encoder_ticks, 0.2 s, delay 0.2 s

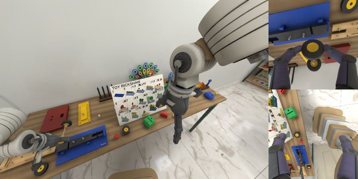R joints 139 21 -105 129 -63 36 17, 269 -150 1090, 0 1 -100, -100 -9 0, 126, tips 0 -74 146, 0 74 147. L joints 102 53 -124 140 -73 -36 91, 322 349 894, 36 11 -92, -14 99 6, 48, tips 0 31 145, 0 -33 146. Torso joints 523. Base. Head -7 41. Camera 103 -9 1400, 75 -9 -66, -12 -99 0
3626,2290,857,3520,1337,2454,2236,126,0,-74,146,0,74,147,3214,2655,639,3642,1220,1637,3089,48,0,31,145,0,-33,146,523,0,0,2048,1967,2513

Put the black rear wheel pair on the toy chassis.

3626,2290,857,3521,1337,2454,2236,126,0,-74,146,0,74,147,3086,2644,613,3626,1279,1520,3146,34,0,-3,131,0,18,121,523,0,0,2048,1967,2513
